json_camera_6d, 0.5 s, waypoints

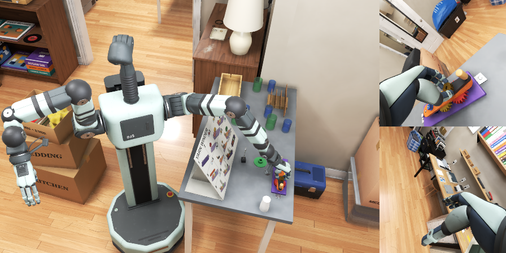R -531 219 1150, -1 71 71, 33 67 -66, 81, tips 13 -10 103, 18 89 104, 3 90 105, -11 90 102. L 444 248 1620, 0 70 72, -100 -5 4, 17, tips 15 -27 104, 20 -57 105, 3 -55 105, -8 -36 46. Base. Camera 1382, 1 -71 -71
{"right": {"position": [-0.531, 0.219, 1.150], "rotation": [0.942, -0.229, 0.245, 0.335, 0.671, -0.662], "gripper": 0.081, "thumb": [0.013, -0.010, 0.103], "index": [0.018, 0.089, 0.104], "middle": [0.003, 0.090, 0.105], "ring": [-0.011, 0.090, 0.102]}, "left": {"position": [0.444, 0.248, 1.620], "rotation": [-0.068, 0.715, -0.696, -0.998, -0.052, 0.044], "gripper": 0.017, "thumb": [0.015, -0.027, 0.104], "index": [0.020, -0.057, 0.105], "middle": [0.003, -0.055, 0.105], "ring": [-0.008, -0.036, 0.046]}, "base": [0.000, 0.000, 0.000]}

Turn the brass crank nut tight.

{"right": {"position": [-0.530, 0.219, 1.150], "rotation": [0.942, -0.229, 0.245, 0.335, 0.671, -0.661], "gripper": 0.081, "thumb": [0.013, -0.010, 0.103], "index": [0.018, 0.089, 0.104], "middle": [0.003, 0.090, 0.105], "ring": [-0.011, 0.090, 0.102]}, "left": {"position": [0.445, 0.248, 1.618], "rotation": [-0.228, 0.693, -0.684, -0.974, -0.163, 0.160], "gripper": 0.002, "thumb": [0.008, -0.053, 0.092], "index": [0.018, -0.044, 0.101], "middle": [0.004, -0.042, 0.099], "ring": [-0.008, -0.036, 0.046]}, "base": [0.000, 0.000, 0.000]}
